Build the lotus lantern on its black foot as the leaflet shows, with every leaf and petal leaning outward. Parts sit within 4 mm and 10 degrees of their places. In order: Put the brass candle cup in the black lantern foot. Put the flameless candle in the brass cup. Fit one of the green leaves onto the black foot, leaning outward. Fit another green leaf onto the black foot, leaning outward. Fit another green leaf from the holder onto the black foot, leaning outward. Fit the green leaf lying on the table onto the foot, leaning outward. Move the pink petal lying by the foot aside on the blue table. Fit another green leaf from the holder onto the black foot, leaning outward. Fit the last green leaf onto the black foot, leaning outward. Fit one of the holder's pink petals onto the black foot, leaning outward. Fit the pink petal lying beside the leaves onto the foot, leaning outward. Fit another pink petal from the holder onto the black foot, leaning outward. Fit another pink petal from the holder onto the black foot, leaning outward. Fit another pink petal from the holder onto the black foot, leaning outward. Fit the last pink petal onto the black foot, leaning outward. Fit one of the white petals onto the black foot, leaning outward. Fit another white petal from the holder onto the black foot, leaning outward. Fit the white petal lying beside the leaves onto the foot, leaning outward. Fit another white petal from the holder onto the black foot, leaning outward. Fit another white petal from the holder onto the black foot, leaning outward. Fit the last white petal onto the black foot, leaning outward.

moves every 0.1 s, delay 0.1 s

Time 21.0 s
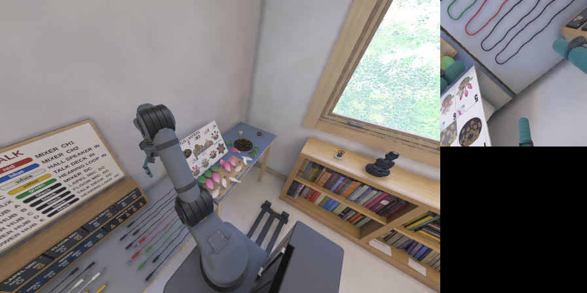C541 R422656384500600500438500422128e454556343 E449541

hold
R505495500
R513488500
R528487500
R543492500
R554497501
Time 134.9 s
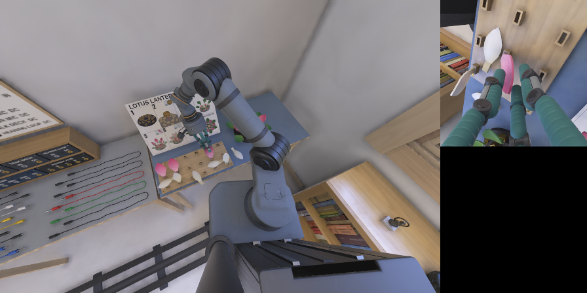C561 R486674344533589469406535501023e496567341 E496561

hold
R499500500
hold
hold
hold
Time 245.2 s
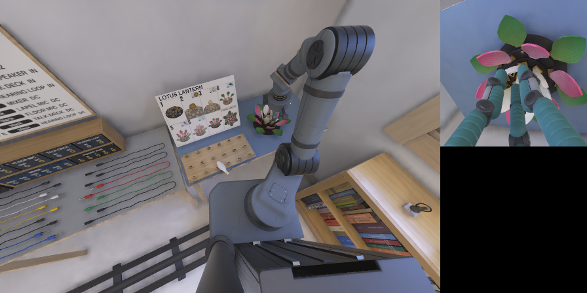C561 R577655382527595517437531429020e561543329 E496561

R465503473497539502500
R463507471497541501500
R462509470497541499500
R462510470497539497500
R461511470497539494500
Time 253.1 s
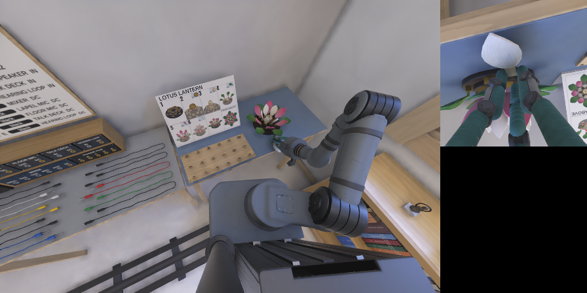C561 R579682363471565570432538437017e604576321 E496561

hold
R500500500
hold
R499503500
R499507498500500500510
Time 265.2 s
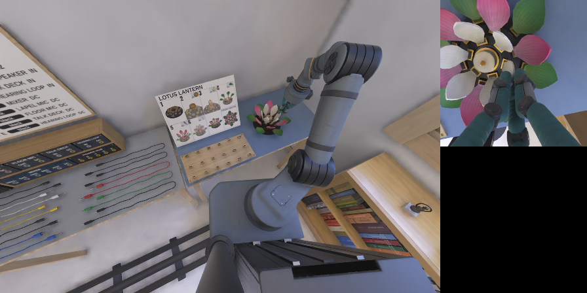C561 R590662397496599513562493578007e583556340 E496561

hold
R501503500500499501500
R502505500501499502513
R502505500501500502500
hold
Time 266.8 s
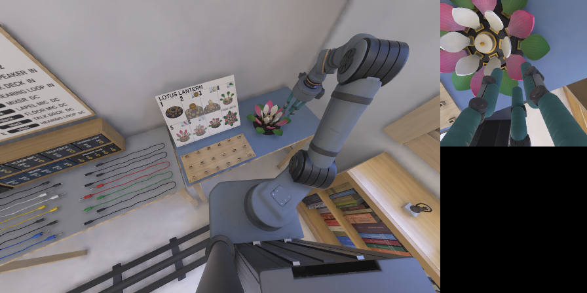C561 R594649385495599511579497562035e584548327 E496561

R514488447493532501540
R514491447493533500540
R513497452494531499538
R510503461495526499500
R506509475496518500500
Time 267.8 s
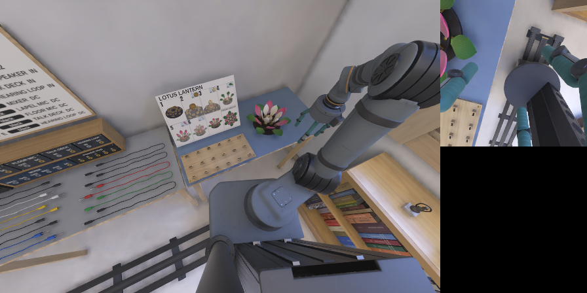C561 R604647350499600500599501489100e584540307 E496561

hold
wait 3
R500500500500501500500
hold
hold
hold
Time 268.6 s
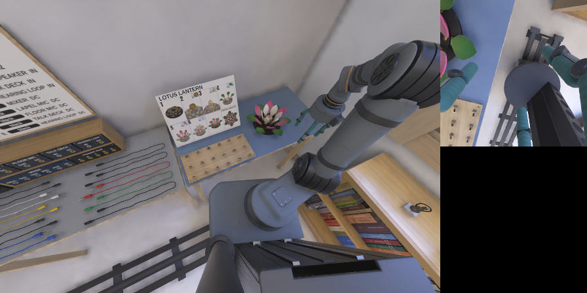C561 R604647351499600500599501489100e584540307 E496561

hold
hold
hold
hold
hold
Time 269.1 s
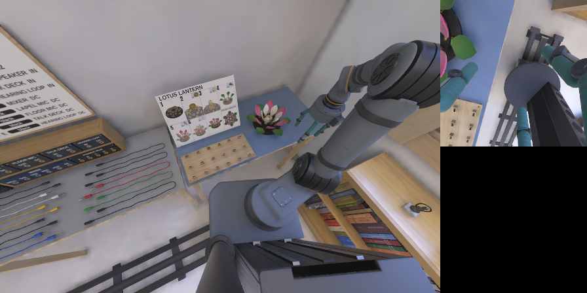C561 R604647351499600500599501489100e584540307 E496561

done
